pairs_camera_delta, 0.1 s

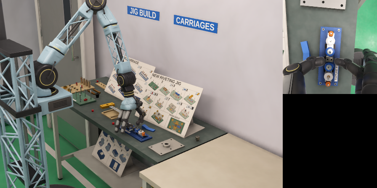R -39 184 2166, 17 97 17, -78 24 -57, 25, tips 0 -25 158, 30 107 170, 0 23 161, -30 107 170. Base. Camera 1011, 0 -93 -36

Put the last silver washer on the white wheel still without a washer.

position x=-7 y=-19 z=+5 rotation rx=+0.3 ry=-3.2 rz=-0.9 grip=+1 thumb thumb_x=+0 thumb_y=+0 thumb_z=+0 index index_x=+0 index_y=+14 index_z=-11 middle middle_x=+0 middle_y=+0 middle_z=+0 ring ring_x=+0 ring_y=+14 ring_z=-10 | base forward=+0 left=+0 turn_left=+0.0
